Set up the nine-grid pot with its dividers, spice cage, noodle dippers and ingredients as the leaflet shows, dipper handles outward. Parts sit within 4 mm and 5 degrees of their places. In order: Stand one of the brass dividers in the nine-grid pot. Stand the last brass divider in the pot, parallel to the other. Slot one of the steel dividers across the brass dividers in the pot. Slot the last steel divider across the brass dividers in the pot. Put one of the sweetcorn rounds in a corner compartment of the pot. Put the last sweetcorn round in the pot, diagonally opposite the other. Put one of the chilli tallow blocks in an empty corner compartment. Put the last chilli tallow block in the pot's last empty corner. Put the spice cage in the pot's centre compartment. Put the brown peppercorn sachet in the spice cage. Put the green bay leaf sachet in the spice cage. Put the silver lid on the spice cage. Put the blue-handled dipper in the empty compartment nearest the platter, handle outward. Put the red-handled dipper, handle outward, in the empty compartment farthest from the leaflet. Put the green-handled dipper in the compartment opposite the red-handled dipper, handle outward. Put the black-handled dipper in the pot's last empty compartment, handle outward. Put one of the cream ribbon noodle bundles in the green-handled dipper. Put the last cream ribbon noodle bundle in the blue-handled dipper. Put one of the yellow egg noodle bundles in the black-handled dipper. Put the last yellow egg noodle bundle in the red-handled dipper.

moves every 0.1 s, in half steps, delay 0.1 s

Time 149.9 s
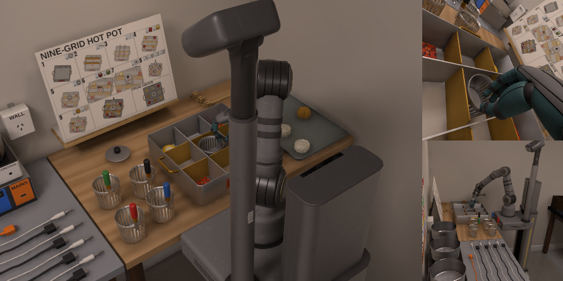C539 R500753566492600502402491516010t513528605i520550605m505550605e528662501

hold
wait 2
Rt500496501i500506502m500498498
Rt500484502i499519503m499489488
Rt500471501i498530501m499485472
Rt500467498i495531497m500490465
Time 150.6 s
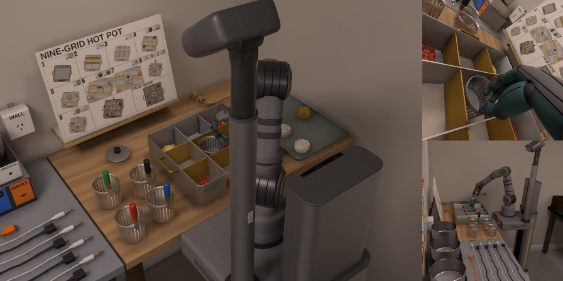C539 R500752566491600501402491516020t513520606i520562608m504543598e528662501

Rt500475496i495522496m501498471
Ri495511497m501501484
hold
Rm500499497
hold
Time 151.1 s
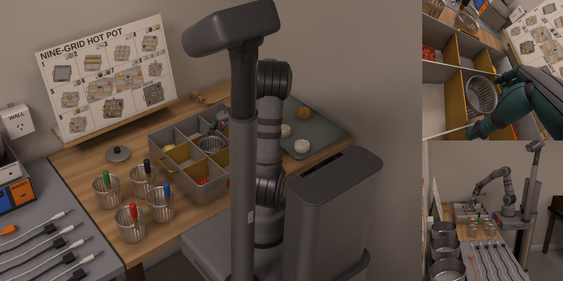C539 R500752566491600501402491516060t513490603i513589604m505537563e528662501

Rt500499500
hold
R500500503t500505501i499499500
R512500517496508499500t500514501i499493501
R527498538491516498500t500517501i499489501
R546496565482528497500t500514501i500486501
R563492590476538495500t500507500i500487500
R574492605472546494500t500506500i500489500
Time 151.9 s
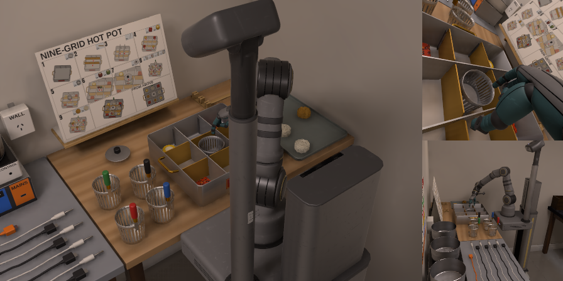C539 R505752572492600496404493526037t513506605i512576605m505536562e531664507

R580492613470550493500t500505500i500495500e532542574
R585494614471550496500t500502500
R586494615468552499500t501506500i501494500m500500499
R586496615469554502500t500501500i500498500m500501500
R585500614468556503500t500504500i500495500
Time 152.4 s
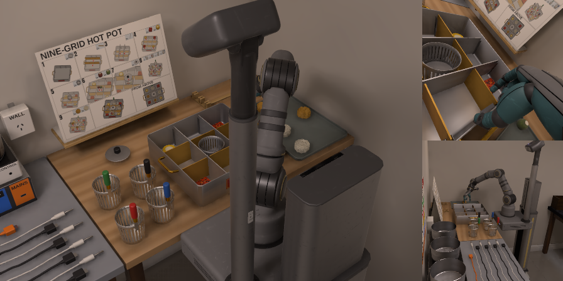C539 R521750594490597478418505556026t513512604i513566605m505536562e537675523

R578518603472550504500t500499500i500502500m500500501
R568540589478540503500
R548556563486526502500i500502500
R528560539
R511544518497506500500
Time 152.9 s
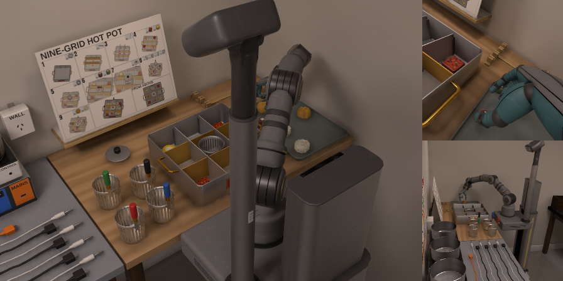C539 R534756611480592465436515576027t513512604i513566605m505536563e542693537

hold
hold
R499502502
hold
hold
R498516499
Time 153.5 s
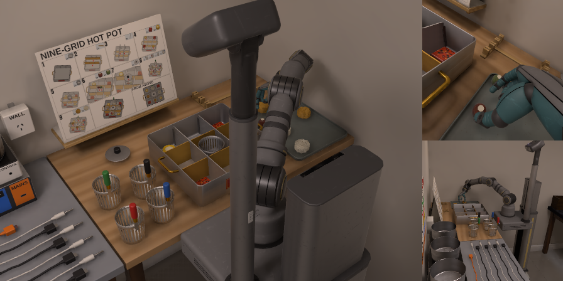C539 R535760613479591465438515577027t513512604i513566605m505536563e542695538

R498534499
R498552499
R498558499t500503500i500497500
R498552499t500505500i500495500
R500542500t500505500i500495500
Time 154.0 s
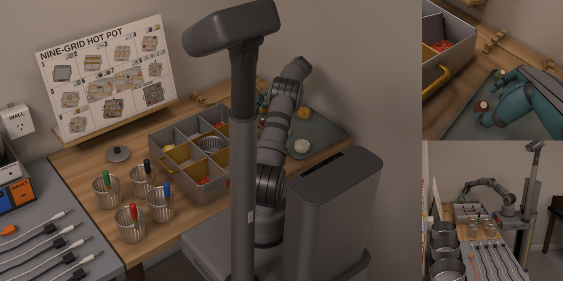C539 R535768613479591465438515577025t513513604i513565605m505536563e543698539

R500526500t500505500i500495500
Rt500504500i500495500
Rt500504500i500495500
Rt500504500i500495500
Rt500504500i500495500
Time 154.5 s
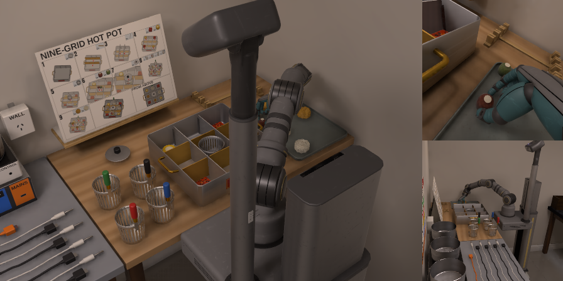C539 R535772613479591465438515577015t513519605i513558605m505536562e543700540

Rt500501500i500498500
Rt500505499i501494499m500500499
Rt500509498i501490497m500500497
R500486500t500511497i501489497
R500462500t500512497i501488497m500500497
R495428496t501512497m500500497
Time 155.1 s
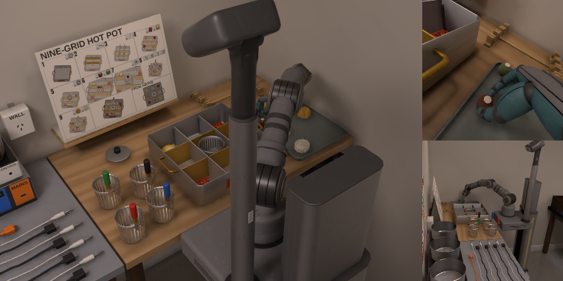C539 R535771613480591465438515577012t513521604i513555605m505536560e543699540

R489396492
R472386474m500500497
R450396450500502500500
R426422425500504500500
R410450407500506500500m500500498
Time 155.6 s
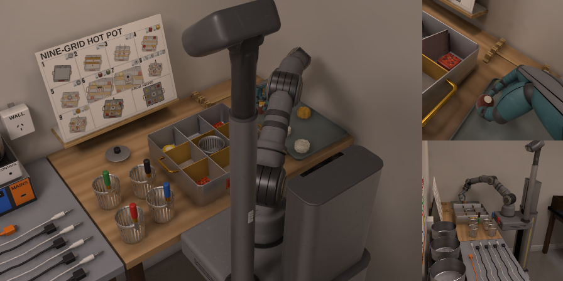C539 R530753608479592466438515577011t513522604i513554605m505537556e539683531

R401472398
R396484395499504502500
R396488395499504502500m500501498
R396490395497506500500
R396490395
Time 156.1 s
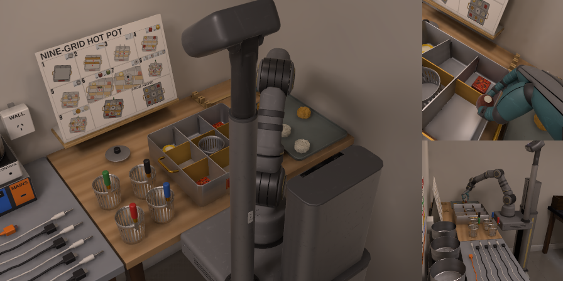C539 R511747588478592467441514579011t513522604i513554605m505537554e530667512

R398490396498504499500
R406502405500504500500
R423524422500504500500
R446548445
R468564469
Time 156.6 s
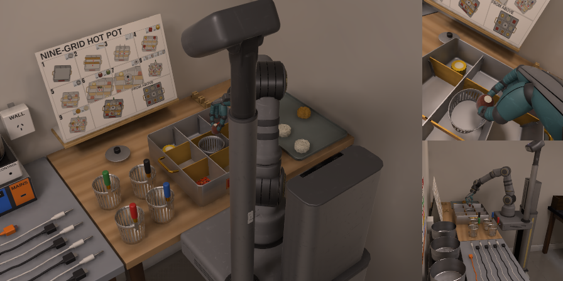C539 R492748569477592468444515581011t513522604i513554605m505538553e524661498

R484570485
R493570492
R497562498
R500550497
R498540499
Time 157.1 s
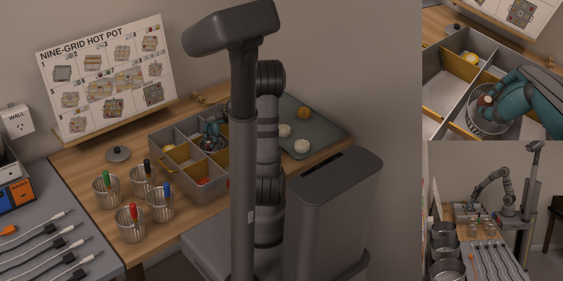C539 R489761566477592467444515581011t513522604i513554605m505538553e525663505

R500534500
R499526502
R502516501
R500508500
R500502500
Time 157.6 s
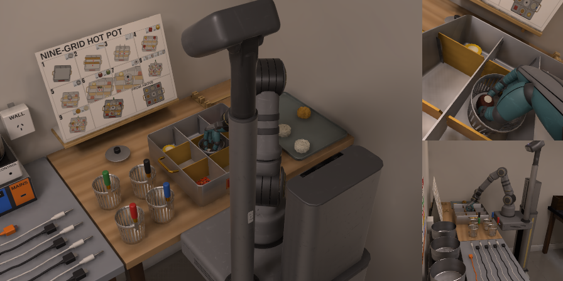C539 R489767566477592467444515581011t513522604i513554605m505538553e526664508

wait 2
Rt501505499i501495499
Rt500499500i500499500
Ri500501500
Rt500499500i500502500
Rt500499500i500502500
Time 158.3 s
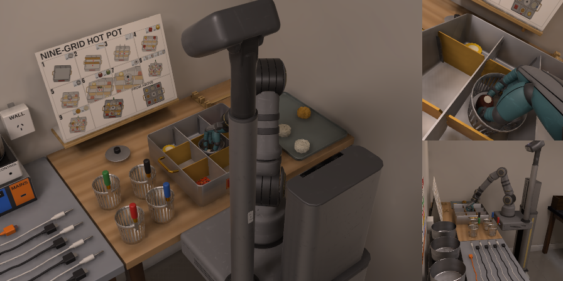C539 R489767566477592467444515581014t513520604i513556606m505538553e526664508

Rt500498500i500502500
Rt500497500i500502500
Rt500499500i500503500m500500501
Ri500502500m500499505
Rm500500505
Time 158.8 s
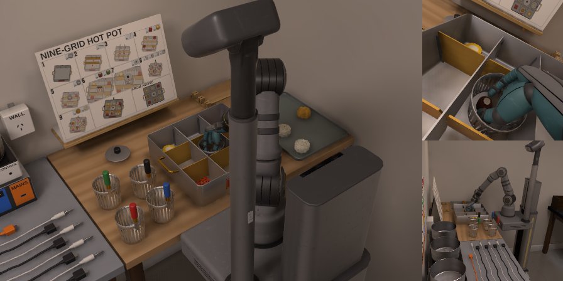C539 R489767566477592467444515581017t513519604i513559606m505537553e526664508

Rm500499504
Rm500500502
hold
Ri500501499
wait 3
Rt500501500i500500501m500500504
Rt500502500
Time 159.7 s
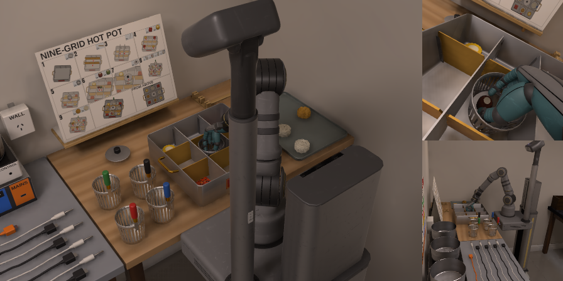C539 R489767566477592467444515581015t513520604i513559605m505537558e526664508

Rt500506499i500495499m500500502
Rt500511498i501489498m500500497
Rt500511497i501489497m500500497
Rt500498501i500501501m500500502
Rt500492502i499506502m500500503
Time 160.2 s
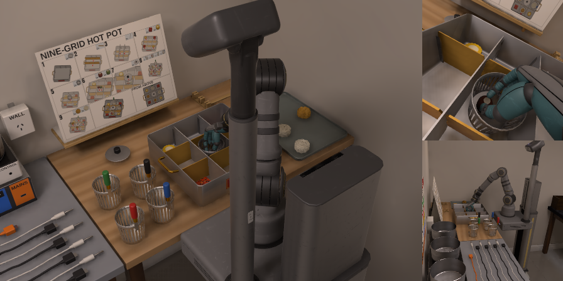C539 R489767566477592467444515581000t513530602i514550603m505536559e526664508

Ri499507502m500500502
Rm500500501
hold
hold
R499496502
R499490502
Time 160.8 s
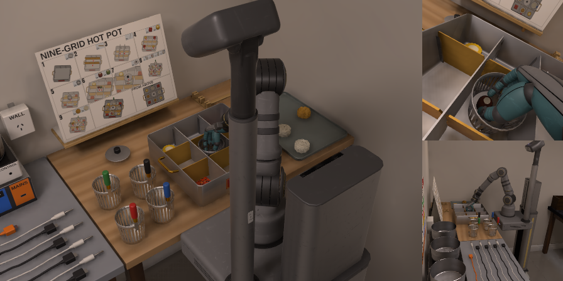C539 R489767566477592467444515581013t513521605i513557606m505536562e526664508

R499480502
R502470501
R503458502
R503450502
R502446504
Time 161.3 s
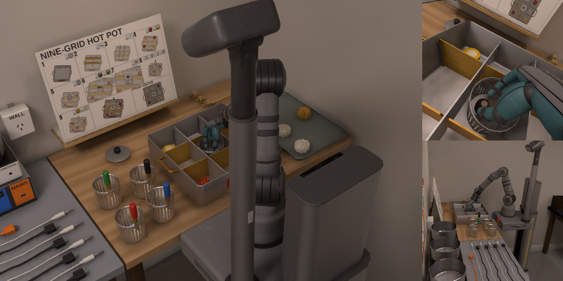C539 R489761566477592467444515582013t513521605i513557606m505536562e525663504

R504448505
R502464504
R502480504
hold
hold
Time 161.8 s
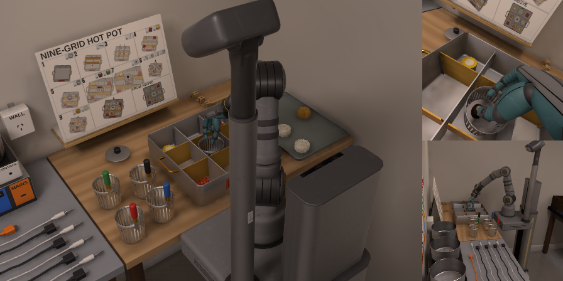C539 R490754567477592467444515582013t513521605i513557606m505536562e524661500

hold
R504480511
R512462527501500498500t500498500i500502500
R527458558509504484500t500493500i500508500
R541470588517508468500t500491500i500509500
R550484613522512457500
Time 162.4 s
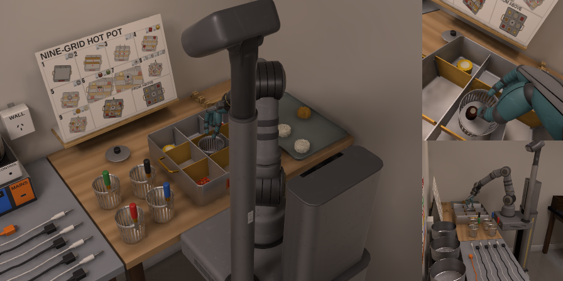C539 R492749572480593469445515582018t513518605i513561606m505536562e524661500

R556494625525512454500
R558498629526512455500
R560500633526510455500
R560502633525510454500
R560502633523510452500
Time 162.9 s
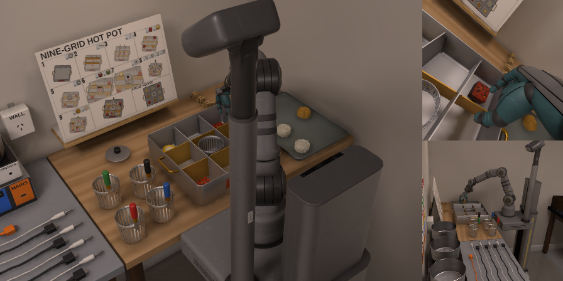C539 R504748597508599485457517589026t513512605i513566606m505536562e522666512

R559506632522512451500
R557510630522512451500
R553530622520510453500
R547550608518508459500
R534564575513504472500
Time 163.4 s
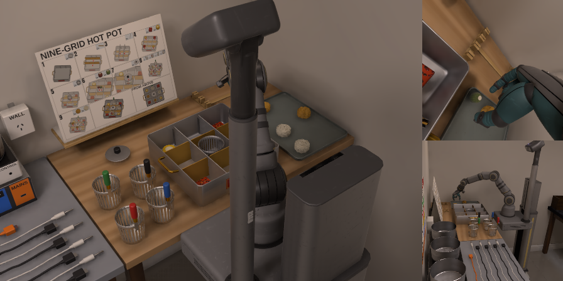C539 R517751622538593496469516594026t513512605i513566606m505536562e514679528

R521564546
R510546520505500494500
hold
hold
hold
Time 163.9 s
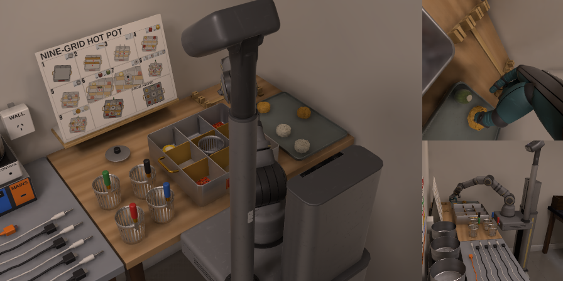C539 R521760630546589500472515595026t513512605i513566606m505536562e511685533

hold
hold
R500516500
R500534500
R500552500
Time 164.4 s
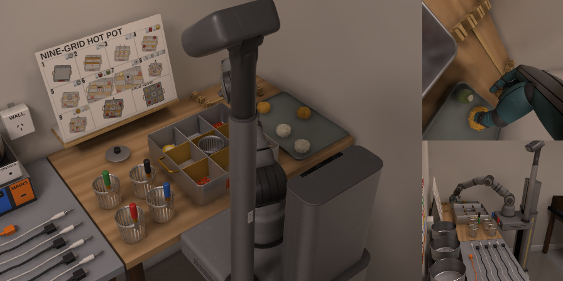C539 R521762630546589500472515595026t513512605i513566606m505536562e511686534

R500558500t500504500i500497500
R500552500t500506500i500495500
R498540499t500506500i500494500
R500524500t500505500i500494500
R500512500t500505500i500494500
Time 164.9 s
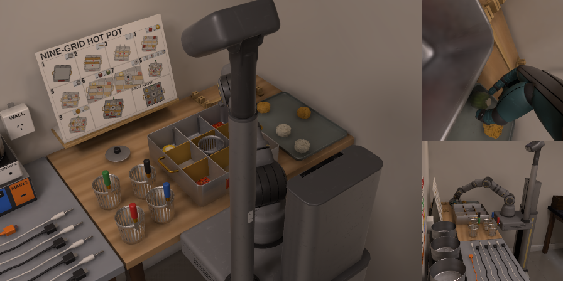C539 R521772630546589500472515595018t513518605i513561606m505536562e509690536

Rt500505500i500494500
Rt500505500i500494500
Rt500502499i500497499
R500500500t500506498i501493498m500500499
Rt501510497i502489497m500500497
Rt501511497
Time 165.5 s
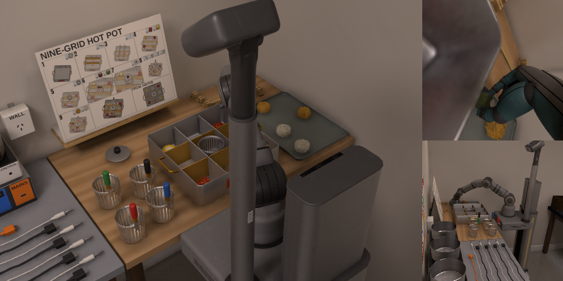C539 R521772630546589500472515595013t513521604i513556605m505536562e509690536

R500486500t501511497i501489497m500500497
R500460500m500500497
R498426496
R494394488t501510498m500500497
R482384464500498500500
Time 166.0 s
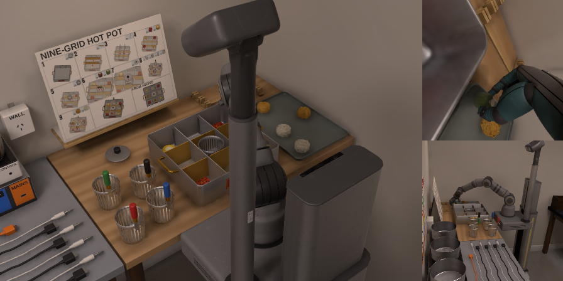C539 R521766630546589500472515595011t513522604i513555605m505536557e510686534

R469396432500492500500
R456424399500486500500m500500498
R447454378500482500500
R442474367497480500500
R440486363497480500500m500501498
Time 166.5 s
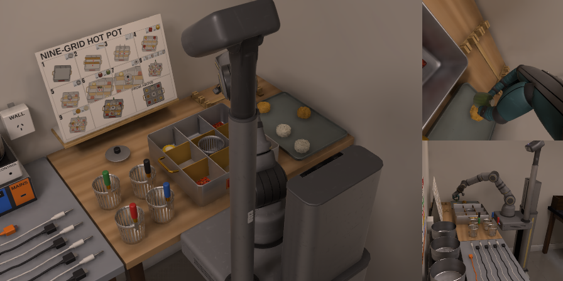C539 R513749614546589505465514593010t513523604i513555605m505536554e510670515

R439490362497482500500
R439492362497482500500
R437492360497482500500
R439492362497480500500
R444502371498482499500
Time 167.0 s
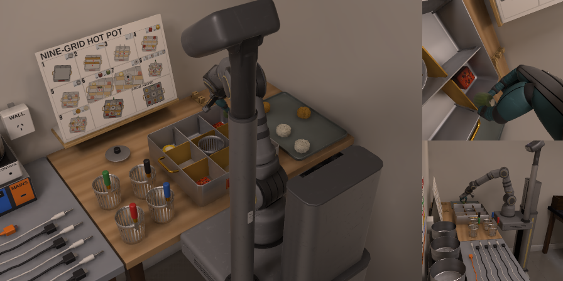C539 R501746587545589510453514587011t513523604i513555605m505537553e516660495

R452522391498486499500
R468546423498490499500
R482564457
R495572484
R502574497
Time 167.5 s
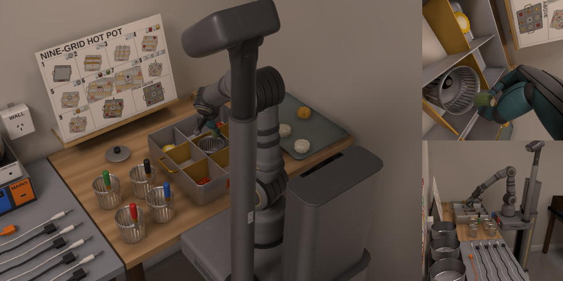C539 R494753570545588514446515583011t513523604i513555605m505537553e520659490

R504566501
R504552501
R503542500
R500534500
R500528500
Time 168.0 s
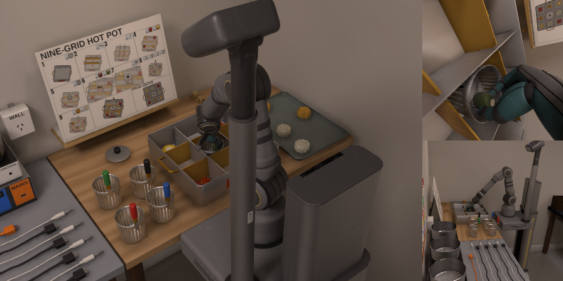C539 R494764570545588513446515583011t513523604i513555605m505537553e513661495

hold
Rt500509498
hold
hold
hold
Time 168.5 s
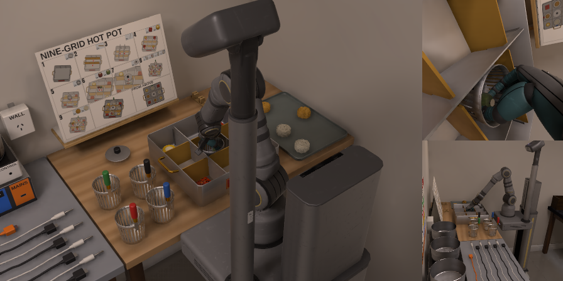C539 R494767569545589513446515583011t513522604i513555605m505537553e511662496

Rt500505499i501495499
Rt501500500i500501500
R502500501t500499500
Rt500498500i500502500
Rt500498500i500502500
Rt500498500
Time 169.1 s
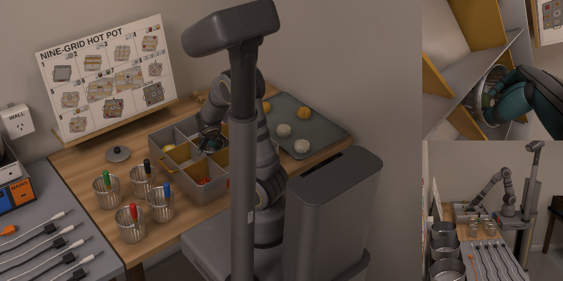C539 R494767569545589513446515583014t513520604i512557605m505537553e511662496

hold
hold
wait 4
Rt500498500i500501500
hold
hold
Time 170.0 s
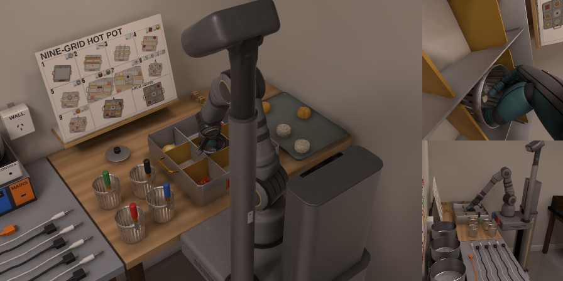C539 R494767569545589513446515583016t513519604i512559605m505537553e511662496

hold
Rt500498500
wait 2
Rt499500500i500499500m500499510
Rt500505499i501494499m500499509
Rt500509499i501491498m500500505
Rt501511498i502489497m500500498
Ri501492498m500500497
Rt499495501i499506502m500500502
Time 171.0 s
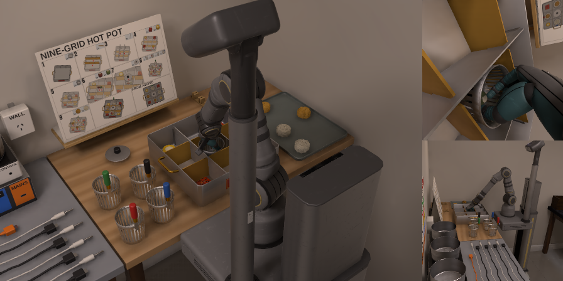C539 R494767569545589513446515583003t514528603i514549603m506536559e511662496

Rt499493502m500500504
hold
hold
R500496503
R500492503
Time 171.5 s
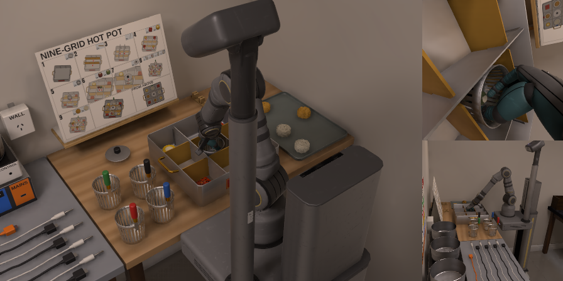C539 R494767569545589513446515583012t513522605i513556606m506536562e511662496

R500484503
R500474503
R499462502
R497450500
R496446499
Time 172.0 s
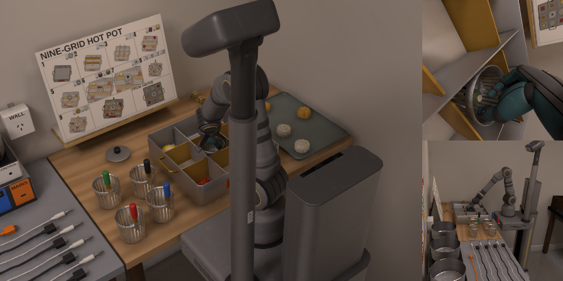C539 R494763570545589513446515583012t513522605i513557606m506536562e515660493

R494446498
R497460498
R498476499
hold
hold
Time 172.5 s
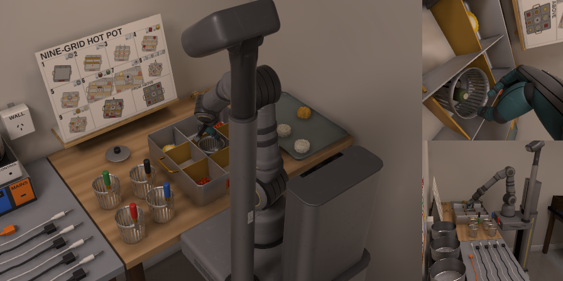C539 R494754569544589513446515583012t513522605i513557606m506536562e520659489

hold
R499482502
R499468502
R499456502
R502458501
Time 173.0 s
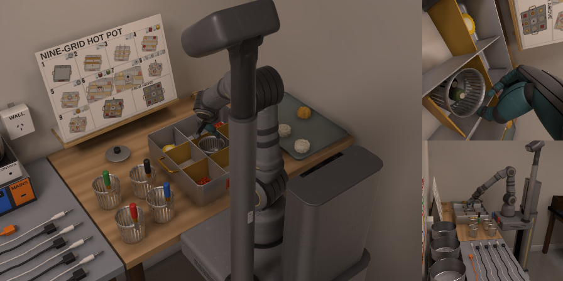C539 R493750569544589514446515583012t513522605i513557606m506536562e522659488

R502470501
hold
hold
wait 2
Rt500499500i500502500m500500501
Rt500492501i500510501m499500509
